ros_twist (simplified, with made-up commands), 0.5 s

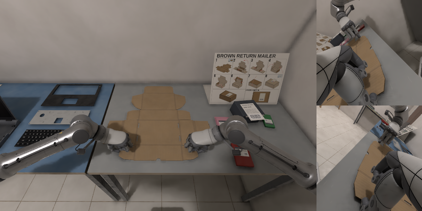R 436 -157 16, 0 17 -99, 1 99 17, 12, tips 14 18 124, 22 45 69, 6 47 80, -11 43 71. L 438 153 17, 0 -17 -99, 0 99 -17, 14, tips 14 -16 124, 22 -45 69, 6 -47 80, -11 -43 71. Base. Head 0 47. Camera 134 1 659, 68 0 -73, 0 -100 0

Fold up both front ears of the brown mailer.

right_twist: {linear: {x: -0.001, y: 0.041, z: 0.075}, angular: {x: 0.00, y: 0.00, z: 0.00}}
right_gripper: {position: 0.000}
right_thumb: {thumb_x: 0.000, thumb_y: 0.000, thumb_z: 0.000}
right_index: {index_x: 0.000, index_y: 0.000, index_z: 0.000}
right_middle: {middle_x: 0.000, middle_y: 0.000, middle_z: 0.000}
right_ring: {ring_x: 0.000, ring_y: 0.000, ring_z: 0.000}
left_twist: {linear: {x: -0.001, y: -0.042, z: 0.076}, angular: {x: 0.00, y: 0.00, z: 0.00}}
left_gripper: {position: 0.000}
left_thumb: {thumb_x: 0.000, thumb_y: 0.000, thumb_z: 0.000}
left_index: {index_x: 0.000, index_y: 0.000, index_z: 0.000}
left_middle: {middle_x: 0.000, middle_y: 0.000, middle_z: 0.000}
left_ring: {ring_x: 0.000, ring_y: 0.000, ring_z: 0.000}
cmd_vel: {linear: {x: 0.000, y: 0.000}, angular: {z: 0.000}}
head: {pan: 0.00, tilt: 0.00}
